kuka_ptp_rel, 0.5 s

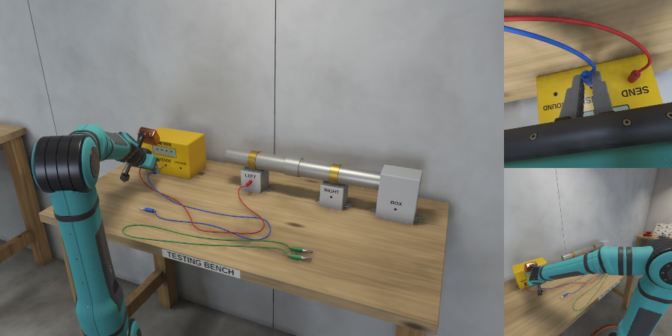R joints -15 -10 123 -42 32 59, 663 78 54, 70 -18 -69, 25 97 0, 13. Camera -767 -556 761, 89 16 -42, 17 -99 -1

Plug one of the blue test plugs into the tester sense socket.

PTP_REL {A1 1.44, A2 2.19, A3 -1.97, A4 0.85, A5 -1.04, A6 -1.65}
GRIP(0.2)
